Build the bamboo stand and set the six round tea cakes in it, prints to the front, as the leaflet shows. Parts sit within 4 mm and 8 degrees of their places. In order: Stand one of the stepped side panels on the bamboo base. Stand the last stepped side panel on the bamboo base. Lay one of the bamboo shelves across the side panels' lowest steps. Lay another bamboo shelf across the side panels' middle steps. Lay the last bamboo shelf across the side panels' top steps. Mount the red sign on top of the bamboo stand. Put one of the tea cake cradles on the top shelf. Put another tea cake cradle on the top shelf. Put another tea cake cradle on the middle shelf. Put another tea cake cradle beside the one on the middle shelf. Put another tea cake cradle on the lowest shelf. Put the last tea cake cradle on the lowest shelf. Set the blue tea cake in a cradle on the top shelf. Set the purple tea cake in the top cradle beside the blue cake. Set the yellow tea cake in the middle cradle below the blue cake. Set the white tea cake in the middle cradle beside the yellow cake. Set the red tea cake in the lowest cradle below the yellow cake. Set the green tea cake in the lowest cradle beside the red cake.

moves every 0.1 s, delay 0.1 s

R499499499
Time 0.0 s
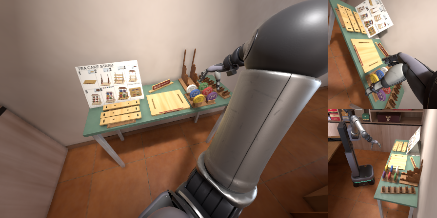C546 R556571367500600500436500577080t513490603i518589604m503590605r489590602e539507288 E461547

B500498500
B502492499
B504483497
B506473495
B507464494
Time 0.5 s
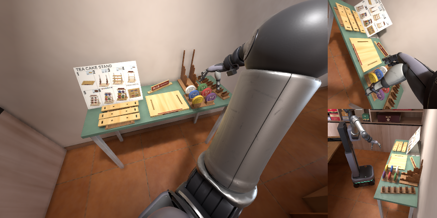C545 R557571367500600500436500577080t513490603i518589604m503590605r489590602e540507289 E461547

B508457492
B510451491
B511445490
B512439490
B513434489
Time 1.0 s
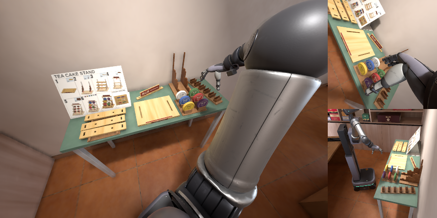C546 R556571367500600500436500577080t513490603i518589604m503590605r489590602e540507288 E461547

B514431488
B514429487
B514429487
B514429488
B514430488
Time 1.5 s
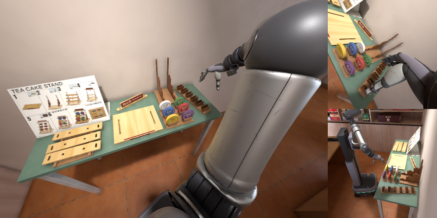C546 R556571367500600500436500577080t513490603i518589604m503590605r489590602e539506288 E461547

B513432488
B513436488
B512440490
B511446491
B510452492
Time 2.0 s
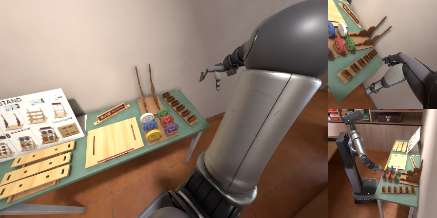C546 R556571366500600500436500577080t513490603i518589604m503590605r489590602e537506285 E461547

B508459492
B507467494
B505476496
B503485497
B501493499
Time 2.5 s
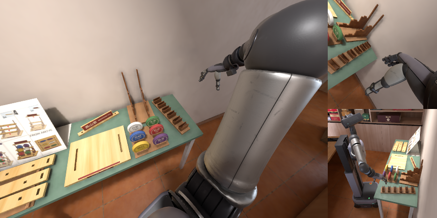C546 R556572366500600500436500577080t513490603i518589604m503590605r489590602e538506286 E461547

hold
hold
hold
hold
hold
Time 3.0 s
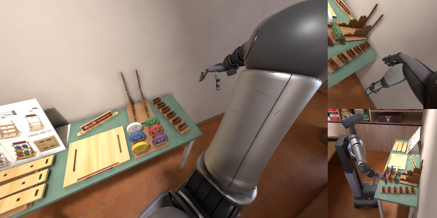C546 R556571367500600500436500577080t513490603i518589604m503590605r489590602e540506288 E461547

Rr500499500
Ri501500500r500485501
Ri502500500m501500500r501459492
Rm502500500r502448467
Rr502464457
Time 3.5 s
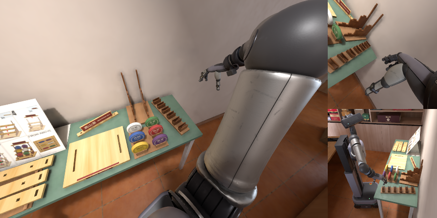C546 R556571367500600500436500577080t513490603i519589604m504590605r490558599e539506288 E461547

Rr502486467
hold
Rr500499494
R497500499t500503501i500495501m500497500r500500496
R486504500502496499500t500511501i500486501m500488500e491499502
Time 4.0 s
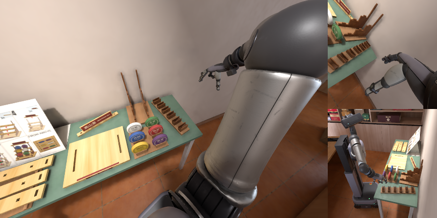C546 R556571367500600500436500577080t513490603i520587605m505589605r492533557e539506288 E461547

R472509501505491499500t500511501i500486501m500488500r500501499e482499504
R459515502507487498500t500512500i500489500m500488500e480499503
R451518503508485498500t500511500i500490500m500488500
R449519502508484498500t500512500i500489500m500488500
R448519502509483498500t500513500i500489500m500488500
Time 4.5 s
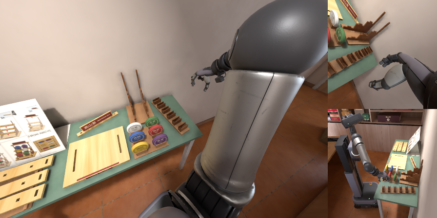C546 R543577368501600508426496567050t513507605i520569606m505571605r492534556e534506288 E461547

R448519502509483498500t500511500i500495500
R448520502509483498500t500503500i500495500m500495500
R448520502508483498500t500503500m500496500e499503508
R448520502508483498500t500503499i500497499m500498499e499504510
R448520503509483498500t501513497i500493498m500494498r500500498e499506513
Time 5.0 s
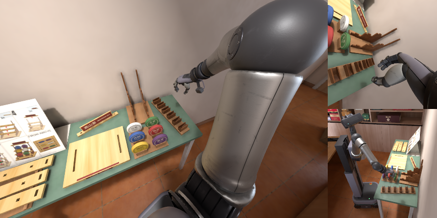C546 R519586369501598522410491543028t513518605i520558605m505559605r492534556e533506290 E461547

R447520503509483498500t500503500i500499500m500498500r500500499
R448520503509484498500t500507498i500497499m500496499r500500498
R448520502509484498500t499495501i500504501m500502501r500500501
R448520502509484498500
R448520502509483498500i500503501m500503501
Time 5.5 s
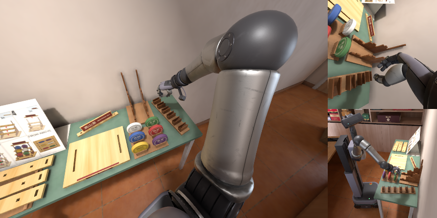C546 R497595371498594534402491519023t512522604i520558605m505557605r492534555e533510297 E461547

R449519503508483498500
R449519503508483499500e490518525
R449520503508483499500e486519525
R448520502509483499500
R449520502509483498500
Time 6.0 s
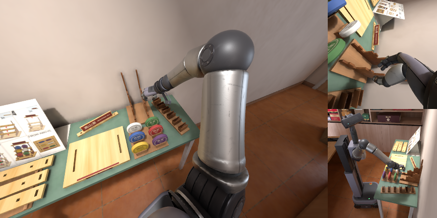C546 R477603373491590543400492496026t512520604i520559606m505558605r492534555e530516305 E461547

R449520502509484498500
R449520502509484498500
R449520502509484498500
R455518502508485499500
R462515502507487499500
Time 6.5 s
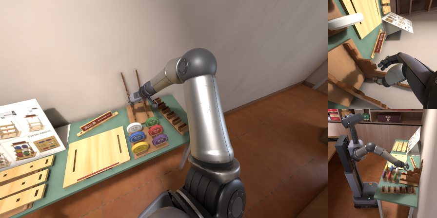C546 R454612375482584551405498470026t512520604i520559606m505558605r492534555e518528315 E461547

R475509500
R487504499502496500500
Re494502499
hold
hold
